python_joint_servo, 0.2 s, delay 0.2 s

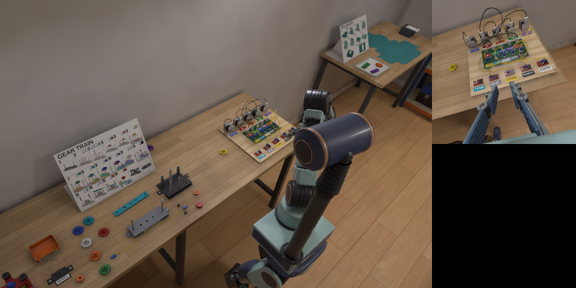R joints 44 38 -27 103 68 50 -114, 391 -443 170, 54 1 -84, 1 -100 -1, 32. Torso joints 395. Base. Camera -278 822 1384, 49 -51 -71, -64 -76 9
arm.servo_j([0.763, 0.663, -0.478, 1.804, 1.184, 0.877, -1.994])
arm.gripper.move(0.032)
torso.move(0.395)
base.move(0.000, 0.000, 0.000)

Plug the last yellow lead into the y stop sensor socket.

arm.servo_j([0.256, 0.517, -0.721, 2.040, 0.882, 0.673, -1.341])
